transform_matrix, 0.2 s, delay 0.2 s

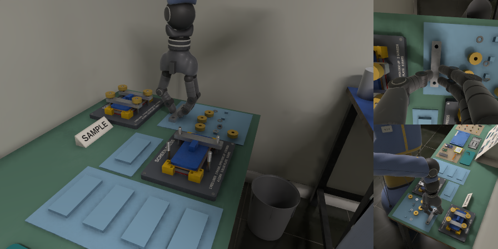R 703 29 833, 0 0 -100, -77 -64 0, 9, tips 0 -16 176, 15 15 178, -15 15 178. Camera 114 341 1157, 75 -44 -50, -49 -87 4
matrix: 0.637 -0.771 0.003 0.703 -0.771 -0.637 0.002 0.029 0.001 -0.004 -1.000 0.833; gripper: 0.009; thumb: 0.000 -0.016 0.176; index: 0.015 0.015 0.178; middle: -0.015 0.015 0.178

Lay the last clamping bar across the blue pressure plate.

matrix: 0.639 -0.769 0.003 0.702 -0.769 -0.639 0.002 0.029 0.001 -0.004 -1.000 0.832; gripper: 0.000; thumb: 0.000 -0.011 0.176; index: 0.015 0.011 0.178; middle: -0.015 0.010 0.178
